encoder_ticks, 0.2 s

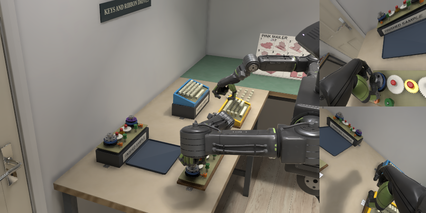R joints 99 90 -96 119 71 -60 33, 434 -399 1000, 1 -1 -100, 100 1 1, 18, tips 17 24 107, 17 71 108, 6 44 74, -10 40 66, -22 39 59. L joints 85 15 -103 110 52 -102 130, 434 37 889, 0 -1 -100, -84 -55 0, 14, tips 17 -26 106, 17 -67 108, 6 -43 74, -10 -40 66, -21 -39 60. Torso joints 423. Base. Camera 66 1184 1687, 37 -83 -41, -91 -41 0
3172,3069,956,3400,2860,1363,2428,18,17,24,107,17,71,108,6,44,74,-10,40,66,-22,39,59,3011,2217,873,3298,2635,887,3528,14,17,-26,106,17,-67,108,6,-43,74,-10,-40,66,-21,-39,60,423,0,0,2048

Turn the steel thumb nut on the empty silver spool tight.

3172,3070,956,3400,2860,1363,2428,19,16,24,107,17,71,107,6,44,74,-10,40,65,-21,39,59,3014,2222,869,3306,2626,897,3515,11,18,-27,106,18,-62,108,6,-44,74,-10,-40,66,-21,-39,59,423,0,0,2048
